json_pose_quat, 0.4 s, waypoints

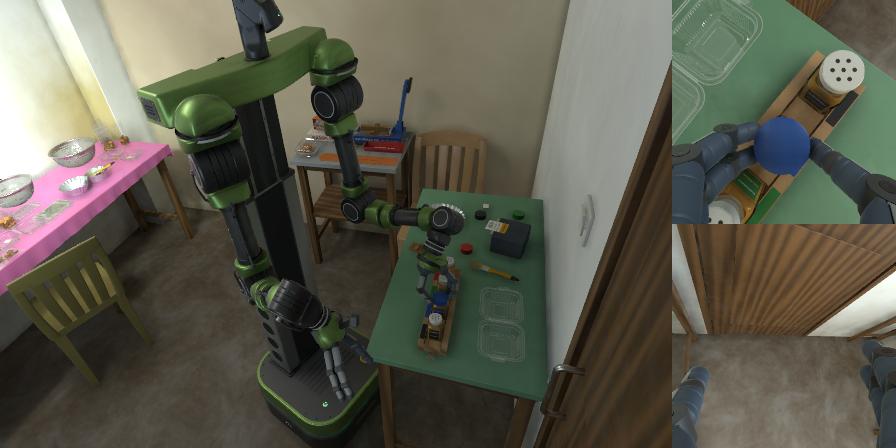R 525 -299 241, 69 -13 -72, 27 -87 41, 126, tips 0 -75 146, 12 74 147, -12 74 147. L 503 113 108, 34 -18 -92, -58 -82 -6, 36, tips 0 27 145, 12 -28 147, -12 -26 146. Base. Camera 918 -687 1091, -57 56 -61, 76 64 -11
{"right": {"position": [0.525, -0.299, 0.241], "rotation": [0.149, 0.903, 0.207, 0.345], "gripper": 0.126, "thumb": [0.000, -0.075, 0.146], "index": [0.012, 0.074, 0.147], "middle": [-0.012, 0.074, 0.147]}, "left": {"position": [0.503, 0.113, 0.108], "rotation": [0.032, 0.933, -0.302, 0.195], "gripper": 0.036, "thumb": [0.000, 0.027, 0.145], "index": [0.012, -0.028, 0.147], "middle": [-0.012, -0.026, 0.146]}, "base": [0.000, 0.000, 0.000]}

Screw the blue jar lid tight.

{"right": {"position": [0.524, -0.300, 0.241]}, "left": {"position": [0.503, 0.113, 0.109], "rotation": [0.029, 0.936, -0.294, 0.193], "thumb": [0.000, 0.028, 0.145], "index": [0.012, -0.029, 0.147], "middle": [-0.012, -0.027, 0.146]}}
